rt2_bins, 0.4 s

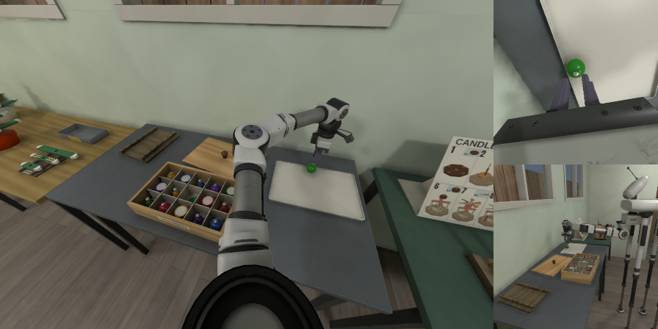R 819 -258 95, 0 2 -100, -97 24 1, 23. Base. Camera 252 6 582, 71 6 -70, 8 -100 0

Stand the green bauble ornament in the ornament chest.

0 129 126 123 128 128 128 202 128 128 128
